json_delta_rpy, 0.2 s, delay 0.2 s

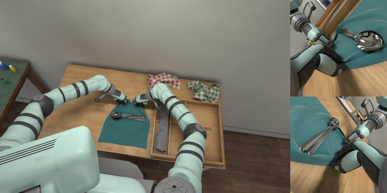R 507 -84 11, 0 1 -100, 0 100 1, 12, tips 14 32 101, 18 54 103, 4 59 103. L 507 30 10, 0 0 -100, 0 100 0, 10, tips 14 -34 100, 17 -52 103, 3 -60 103. Base. Camera 52 -138 985, 47 3 -88, 14 -99 3

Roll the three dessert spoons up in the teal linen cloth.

{"right": {"position": {"x": -0.3, "y": 0.0, "z": 0.2}, "grip": 0.16, "thumb": {"thumb_x": -0.8, "thumb_y": -3.5, "thumb_z": 1.5}, "index": {"index_x": 0.0, "index_y": 1.7, "index_z": 0.7}}, "left": {"position": {"x": -0.3, "y": 0.0, "z": 0.2}, "grip": 0.17, "thumb": {"thumb_x": 0.3, "thumb_y": 2.4, "thumb_z": 1.0}, "index": {"index_x": 0.0, "index_y": -1.5, "index_z": 0.4}, "middle": {"middle_x": 0.0, "middle_y": 0.9, "middle_z": 0.2}}}
